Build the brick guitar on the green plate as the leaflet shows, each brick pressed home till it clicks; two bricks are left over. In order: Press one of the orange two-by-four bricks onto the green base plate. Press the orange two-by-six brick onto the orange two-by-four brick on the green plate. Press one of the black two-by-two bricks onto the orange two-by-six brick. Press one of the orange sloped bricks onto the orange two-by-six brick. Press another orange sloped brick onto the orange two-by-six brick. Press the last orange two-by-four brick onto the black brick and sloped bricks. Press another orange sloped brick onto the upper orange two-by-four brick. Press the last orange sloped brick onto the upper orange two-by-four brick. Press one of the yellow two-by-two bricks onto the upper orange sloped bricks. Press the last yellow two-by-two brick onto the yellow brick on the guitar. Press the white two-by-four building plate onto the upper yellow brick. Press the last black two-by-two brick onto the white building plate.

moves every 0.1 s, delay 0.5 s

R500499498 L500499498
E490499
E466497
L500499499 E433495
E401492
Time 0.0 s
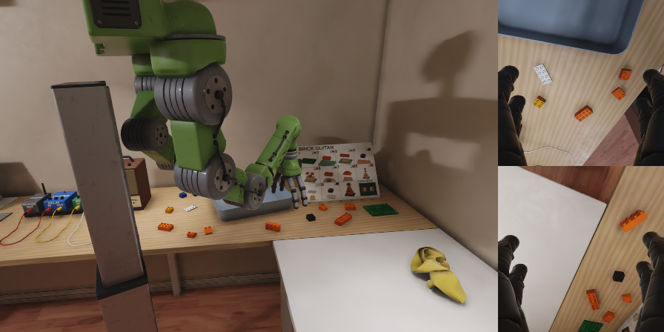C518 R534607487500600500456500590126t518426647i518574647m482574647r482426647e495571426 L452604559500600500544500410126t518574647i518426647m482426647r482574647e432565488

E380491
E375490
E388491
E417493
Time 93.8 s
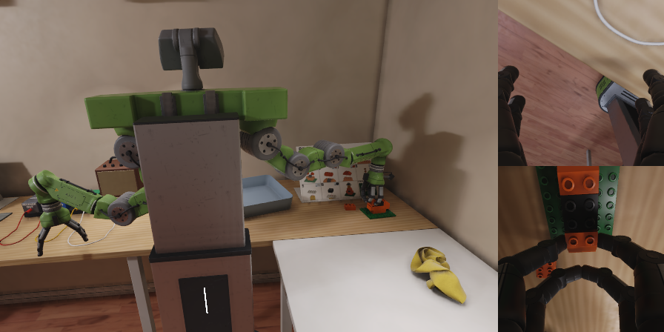C518 R637646547489599497512498401024t518481646i518521646m482505640r482496640e575576514 L316647484500600500582500558126t518574647i518426647m482426647r482574647e389607475

R499508499i498451468
R499509499i498452468
Ri498451468
R499507499i498452469
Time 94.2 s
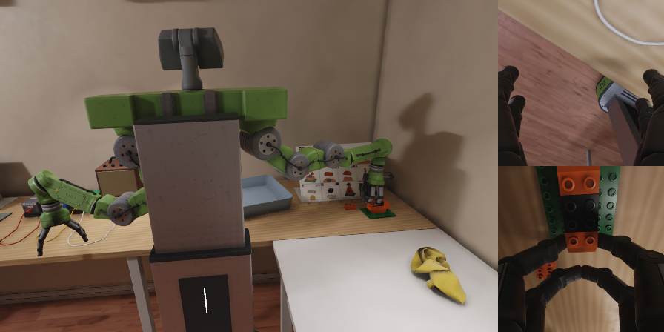C518 R637646547489599497512498401024t518481646i518521646m482505640r482496640e575576514 L316647484500600500582500558126t518574647i518426647m482426647r482574647e389607475

Ri498452469
Ri498452469
Ri498452469
R499503499i498452469
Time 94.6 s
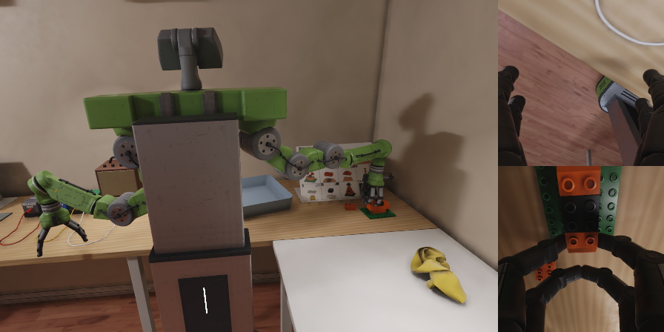C518 R637647547490599497512499401024t518481646i518521646m482505640r482496640e575577514 L316647484500600500582500558126t518574647i518426647m482426647r482574647e389607475

R499500499i498452469e500502500
R500498499i498452469e500504500
R499497499i498452469e500504500
R499497499i498451468
Ri498451468
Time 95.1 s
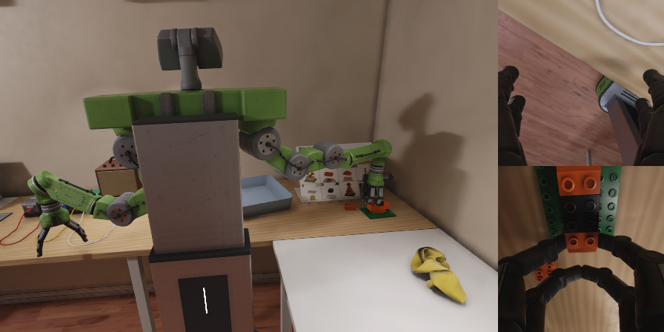C518 R637647547490599497512499401024t518481646i518521646m482505640r482496640e575577514 L316647484500600500582500558126t518574647i518426647m482426647r482574647e389608475

Ri498452468
Rt500533482i498452468
Ri498452468
Ri498452468
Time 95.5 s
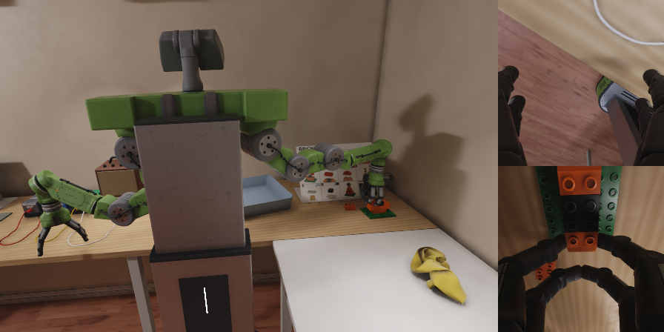C518 R637647547489599497512498401024t519481646i518521646m482505640r482496640e575578514 L316647484500600500582500558126t518574647i518426647m482426647r482574647e389608475

Rt500518493i499472488m500484491r500516491
R499500499t499500500i500499500m500499500r500501500
Rt500499500i500501500m500501500r500499500
R499500499t500499500i500501500m500501500r500499500
Rt500499500i500501500m500501500r500499500
Rt500498500i500502500m500502500r500498500
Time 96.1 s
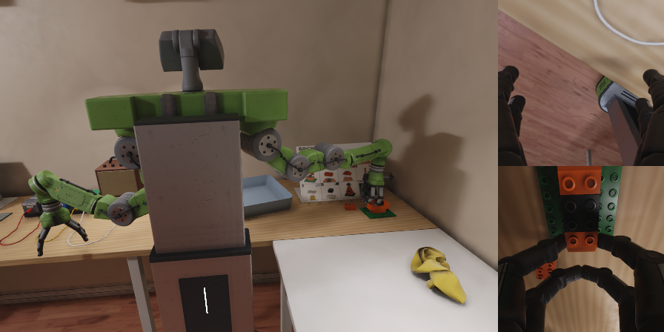C518 R637647547489599497512498401024t519481646i518521646m482505640r482496640e575578514 L316647484500600500582500558126t518574647i518426647m482426647r482574647e389608475

Rt500491500i500508500m500515503r500485503
Rt500489500i500510500m500519504r500481504
Rt500493500i500506500m500518504r500481504
Rt500498500i500501500m500512502r500488502
Rm500507501r500493501
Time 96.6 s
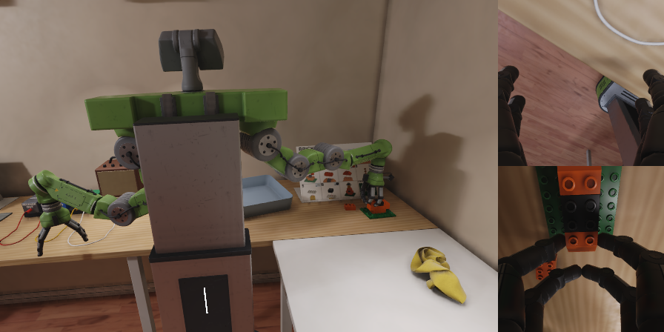C518 R637647547489599497512498401030t518478646i518524646m482508641r482493642e575578514 L316647484500600500582500558126t518574647i518426647m482426647r482574647e389608475

Rm500504501r500496501
R499496499
R498485500e497500500 Le500499500
R492474502500503500500e493500499
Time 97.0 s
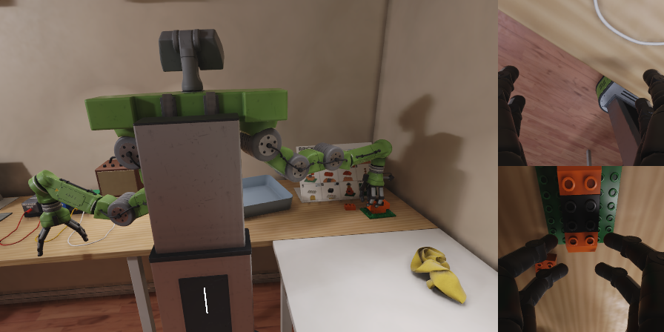C518 R637647547489599497512498401048t518468646i518532647m482524645r482477645e575579514 L316647484500600500582500558126t518574647i518426647m482426647r482574647e389608475

R473473509500510500500e479510499
R453478516500518500500e466517499 Le500500500
R440486521500522500500
R437490523500524500500
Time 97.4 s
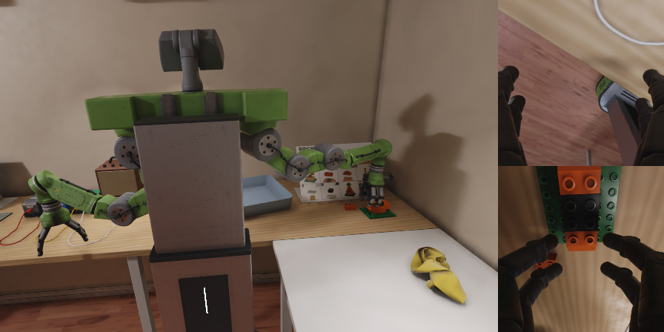C518 R637646547489599497512498401046t518469646i518531647m482531646r482470647e575578514 L316647484500600500582500558126t518574647i518426647m482426647r482574647e389608475

R436494523499524501500
R437494522499523502500
R436495522499521502500
R436495522500519501500
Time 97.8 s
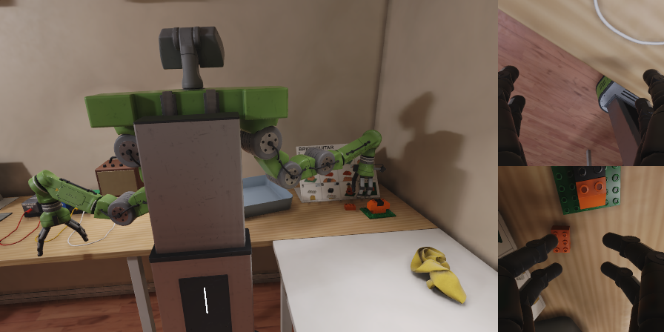C518 R624636553490600500493499400046t518469646i518531647m482531647r482469647e566583514 L316647484500600500582500558126t518574647i518426647m482426647r482574647e389607475

R435496521500517501500
R435497520499515501500
R435498519499512501500
R435499519500509501500
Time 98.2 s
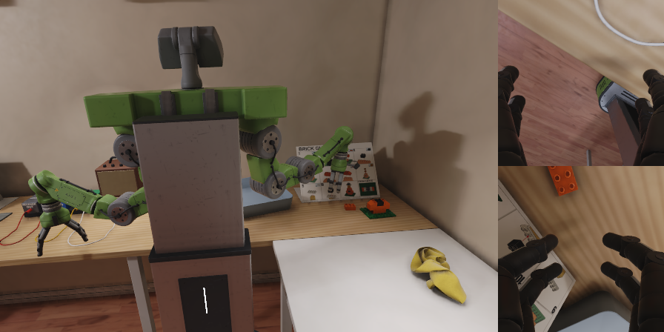C518 R597633563492600503460499408046t518469646i518531647m482531647r482469647e548591513 L316647484500600500582500558126t518574647i518426647m482426647r482574647e389607475

R435500518500507501500
R435500517499505501500
R434500515499503501500
R434501512500502501500
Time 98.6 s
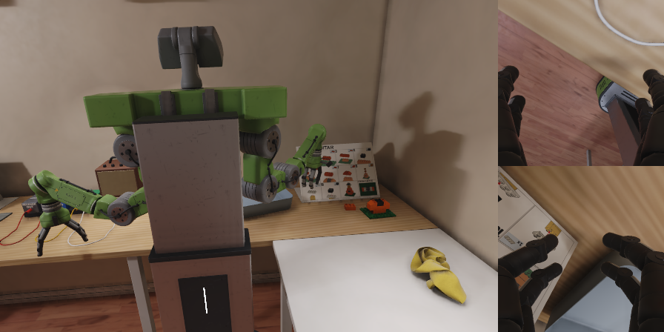C518 R570631573493600505440500420046t518469646i518531647m482531647r482469647e533596512 L316647484500600500582500558126t518574647i518426647m482426647r482574647e389607475

R433501507
R433501503
R433500498499498501500
R433500494499497501500
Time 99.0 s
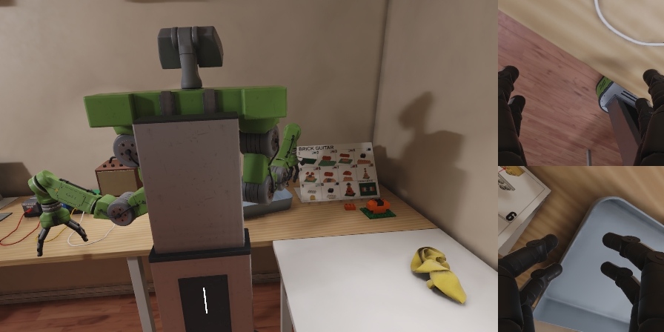C518 R546631580494600505433500426046t518469646i518531647m482531647r482469647e522598512 L316647484500600500582500558126t518574647i518426647m482426647r482574647e389607475

R435500489500496501500
R435500485500495500500
R436500481500494500500
R437499478500493501500
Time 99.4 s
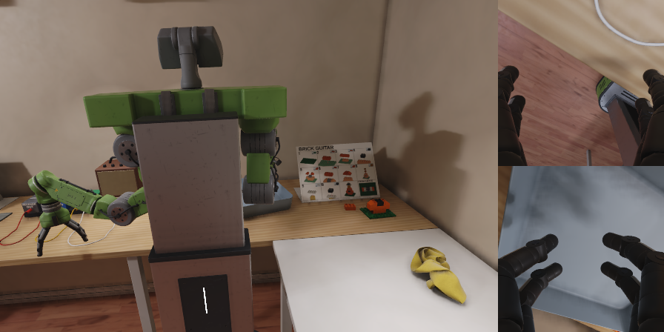C518 R514631585494600505432500427046t518469646i518531647m482531647r482469647e512600512 L316647484500600500582500558126t518574647i518426647m482426647r482574647e389607475

R439501475499493501500
R441503473499493501500
R443505471499493501500
R444506468500492501500
